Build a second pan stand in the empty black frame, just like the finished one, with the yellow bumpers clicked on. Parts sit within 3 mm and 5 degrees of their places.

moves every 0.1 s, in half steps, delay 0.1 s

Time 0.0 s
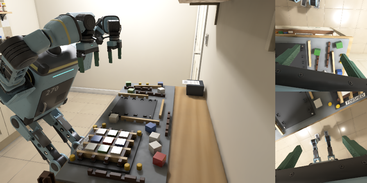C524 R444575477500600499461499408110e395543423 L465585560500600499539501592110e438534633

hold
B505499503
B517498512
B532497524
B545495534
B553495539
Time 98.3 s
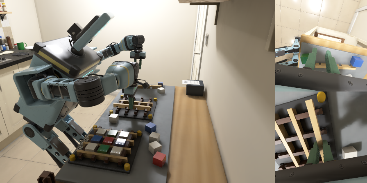C524 R494630478501600500479500402011e459576410 L502613609498600500598502480024e450587656

R502504500
R502506500
R500508500
R500510500
R500512500
R500512500
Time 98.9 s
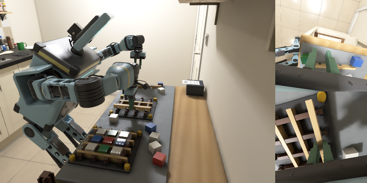C524 R495632478501600500479500402011e459577410 L502613609498600500598502480024e450587656

R500512500
R500510500
R500510500
R500510500
R500512500
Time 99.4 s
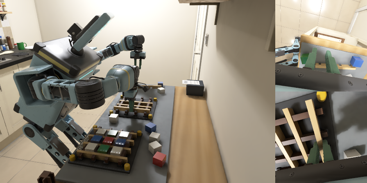C524 R495635478501600500479500402011e460578410 L502613609498600500598502480024e450587656

R500512500
R500512500
R500510500
hold
R500504500
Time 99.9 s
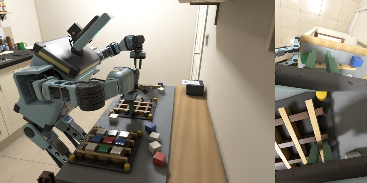C524 R495638478500600500479500402011e460580410 L502613609498600500598502480024e450587656

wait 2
R500502500500500500513 L502502496500508500500
R500500500 L509504489500520500500
L521510474500538500500
R502496500 L535518457500554500503e547498479
R502486500 L544524444502564500500e560496470
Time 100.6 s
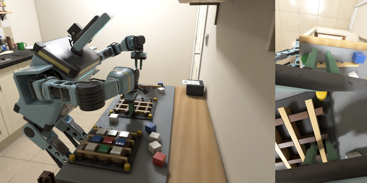C524 R495638478500600500479500402024e460580410 L505614606498600500594502466024e453587655

R500472500 L551526437502566500503
R498460500 L551528433500568500500
R498456498 L553528433500568500500
R498466486500502500500 L553528435500566500500
R493478467500504500500 L551528437500566500500
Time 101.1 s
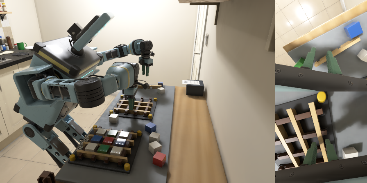C524 R495630478501600500480500402024e459576410 L518622589499600501557502418030e470587644

R487480436500506500500e459488451 L546524443502566498500e545502455
R480474405500508500500e437488431 L540520450502562498503
R474470385500510500500e422492423 L526512467500548498500
R471468376500510500500 L514510483500530500500
R471466376498508502500 L506506497500514500500
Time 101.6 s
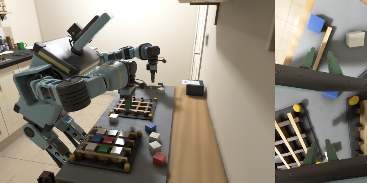C524 R491623458501600500473500404024e446574395 L530628576500600502504502400033e482589632

R473468376498508502500
R476470389498510500500
R478474405500508500500e431500467 L498500500
R486484438500506502500
R493492469
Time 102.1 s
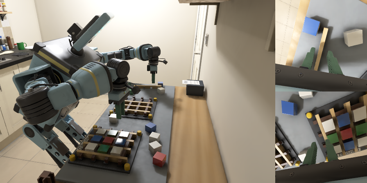C524 R484615428501600500466500406024e424575381 L530628575501600502498502400033e483589632

R499498490498502500500
hold
R500500500
hold
L498500500
L486504501
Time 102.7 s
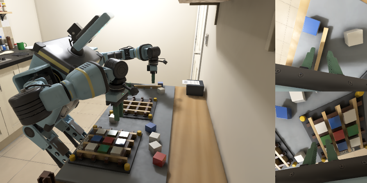C524 R483614423500600499464500407024e422575380 L530628575501600502498502400033e483589632

L472508501498500502500
L464514502496500502500
L462518502496500502500
L470524503496500502500
L480528502
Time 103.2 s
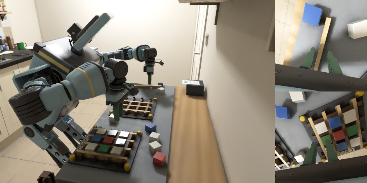C524 R483614424500600499464500407024e422575380 L523631575500600500498500400033e479591636

L492532501
L498530500
L500522500
L500516500
hold
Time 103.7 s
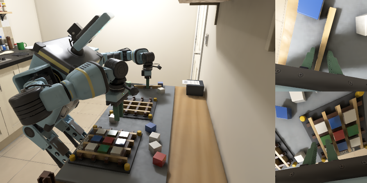C524 R483614424500600499464499407024e422575380 L520639576499600499498499400033e477593638

hold
L500500500500500500467
hold
hold
hold
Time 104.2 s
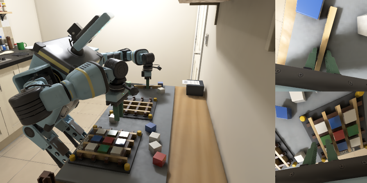C524 R483614424500600499464499407024e422575380 L520640576499600499498499400016e477594638

hold
hold
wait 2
L499484494
L496468485500502500500
L486452460500506500500
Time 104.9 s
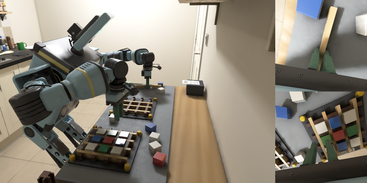C524 R483614424500600499464499407024e422575380 L520637575499600499498499400011e477594638

L477446433500508500500e537474458
L470456408500508500500
L465470392500508500500
L462486385500508500500
L462496385500508500500e548490413
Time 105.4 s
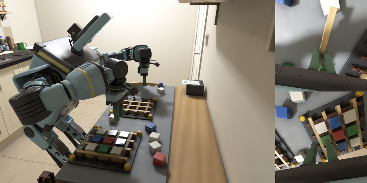C524 R483614424500600499464499407024e422575380 L512626549499600500490499401011e490589621

L464500386500508500500
L466500388498508500500
L467508398498508500500
L471514414500508500500
L482516444500506500500
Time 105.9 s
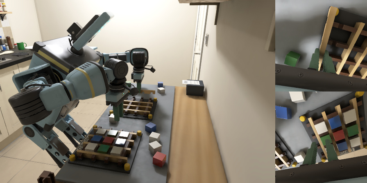C524 R483614423500600499464499407024e422575380 L504627523499600499483499401011e499588600

L491516471
L497510490
hold
hold
L500500500500502500500
L500502502
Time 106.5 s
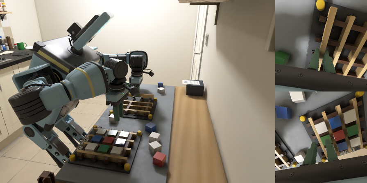C524 R483614424500600499464499407024e422575380 L502630517499600499481499402011e500590593

L500506502498500500500e500494504
L502510500e500498504
L500510500
L500510500
L500510500
